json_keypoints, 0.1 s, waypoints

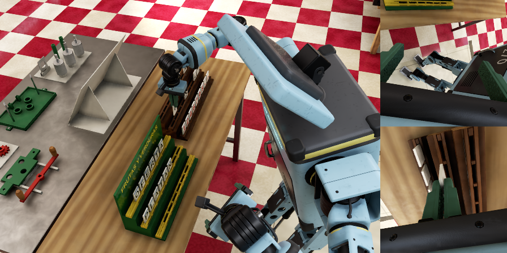R 381 -462 157, 0 -1 -100, 89 -46 0, 4. L 320 210 414, 3 -70 -71, -74 -49 46, 110. Base. Camera 448 701 1253, -7 -68 -73, -99 16 -4
{"right": {"points": [381.5, -461.3, 277.1, 370.8, -456.6, 157.1, 392.1, -467.5, 157.1]}, "left": {"points": [316.7, 294.4, 499.5, 271.8, 178.3, 443.5, 368.1, 242.5, 384.2]}, "base": [0.0, 0.0, 0.000]}

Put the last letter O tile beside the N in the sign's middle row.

{"right": {"points": [390.0, -404.3, 297.7, 380.9, -399.5, 177.7, 398.9, -408.7, 177.7]}, "left": {"points": [316.6, 294.8, 499.4, 272.4, 178.4, 443.5, 368.0, 243.3, 384.0]}, "base": [0.1, -0.2, 0.000]}
